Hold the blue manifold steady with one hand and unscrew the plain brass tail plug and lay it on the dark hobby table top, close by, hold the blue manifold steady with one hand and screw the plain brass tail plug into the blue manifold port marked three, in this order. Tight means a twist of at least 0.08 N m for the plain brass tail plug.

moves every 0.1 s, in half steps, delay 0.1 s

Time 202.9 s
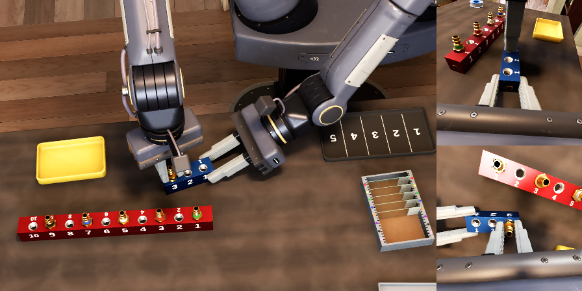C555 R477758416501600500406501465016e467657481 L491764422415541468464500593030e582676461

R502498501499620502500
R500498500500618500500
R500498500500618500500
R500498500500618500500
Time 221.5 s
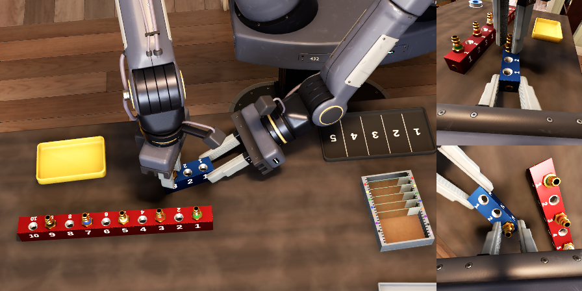C555 R477759415500600501482501402025e463660481 L491764422415541468465500594030e582676461

R501498503500380500500
R504498502500382500500
R504498502500390500475
R501498503500430500500
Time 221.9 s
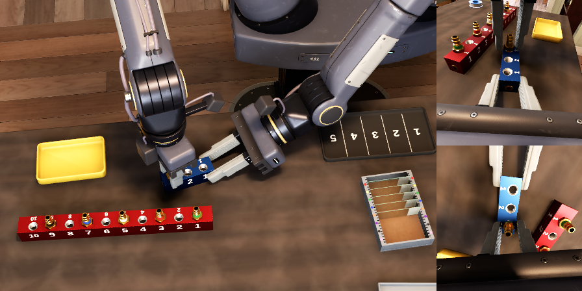C555 R477759415500600501561501421025e458664482 L491764422415541468465500594030e582676461

R501498503498470499500
hold
R502498501500500500500
hold
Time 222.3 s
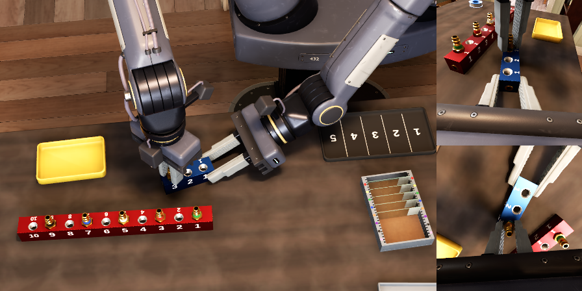C555 R477759416500600500577500436016e457665483 L491764422415541468465500594030e582676461

hold
hold
hold
R501498503500546500500
R501498503500594500500e511490496
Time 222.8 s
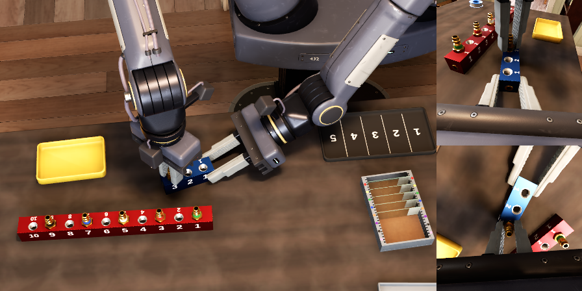C555 R477759416500600501575500434016e457665482 L491764422415541468465500594030e582676461

R501498503500616500500
R502498501500618500500
R502498501500620500500
R502498501500620500500
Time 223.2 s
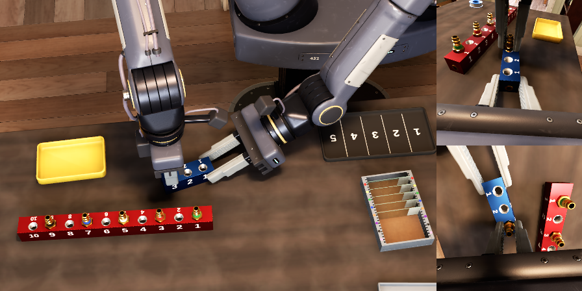C555 R477759416500600500505500400016e460662482 L491764422415541468465500594030e582676461

R502498501500620500500
R502498501500618500500e516492494
R502498501500618500500
R502498501500618500500
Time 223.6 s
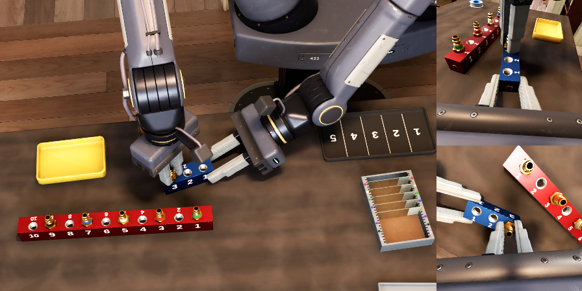C555 R477759416501600500429500429016e465659481 L491764422415541468464500593030e582676461

R502498501500620500500
R502498501500618500500
R502498501500616500500
R502498501500618500500
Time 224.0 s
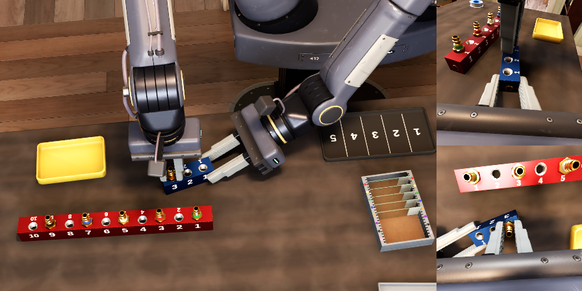C555 R477759416500600500400500506016e469656480 L491764422415541468464500593030e582676461

R502498501500620500500e517494493
R502498501500618500500
R499498502500618500500
R499498502500618500500
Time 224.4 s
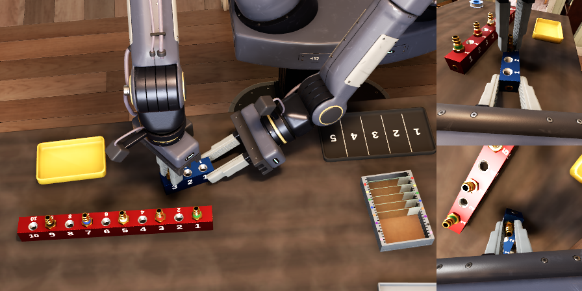C555 R477759416500600500430500572016e473654479 L491764422415541468464500593030e582676461

R499498502500620500500
R502498501500610500510
R502498501500570500509
R502498501500530500500
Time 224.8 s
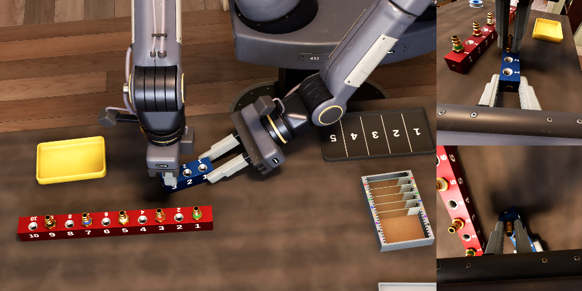C555 R477759416500600500511500599016e478652478 L491764422415541468465500594030e581676461

hold
R500500504502492501500
R501500503500454500500
R501498503500410500500e478510505
